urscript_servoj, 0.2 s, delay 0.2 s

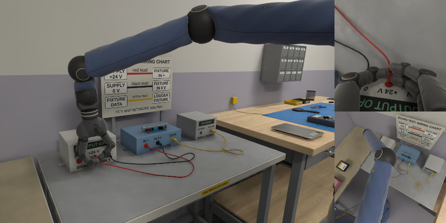R joints 96 -2 -121 61 -71 18 73, 901 80 40, -2 -10 -100, 16 98 -10, 1, tips 0 -15 159, 15 6 161, -15 11 161. Torso joints 761. Base. Camera 146 471 437, 68 -69 -23, -71 -70 3
servoj([1.6693, -0.0308, -2.1033, 1.0662, -1.2368, 0.3075, 1.2780])
rq_move(253)
set_thumb([0.000, -0.015, 0.159])
set_index([0.015, 0.006, 0.161])
set_middle([-0.015, 0.011, 0.161])
set_torso([0.761])
set_base([0.000, 0.000, 0.0000])

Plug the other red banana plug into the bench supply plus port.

servoj([1.6665, -0.0357, -2.1080, 1.0463, -1.2376, 0.3143, 1.2655])
rq_move(255)
set_thumb([0.000, 0.004, 0.146])
set_index([0.015, -0.010, 0.150])
set_middle([-0.015, -0.006, 0.151])
set_base([0.000, 0.000, -0.0001])
